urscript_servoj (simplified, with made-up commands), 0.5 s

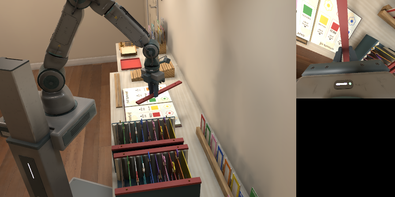R joints 56 24 -13 115 8 42 -46, 237 -413 194, 0 0 -100, -47 -88 0, 21. Torso joints 589. Base. Camera -811 -805 847, 79 32 -52, 34 -94 -5
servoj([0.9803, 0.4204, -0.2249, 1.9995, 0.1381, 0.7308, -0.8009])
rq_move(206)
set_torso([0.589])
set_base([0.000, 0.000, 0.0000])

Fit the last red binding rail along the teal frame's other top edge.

servoj([1.0126, 0.3131, -0.3499, 2.1891, 0.1657, 0.6646, -0.6137])
rq_move(255)
set_base([0.000, 0.000, 0.0002])
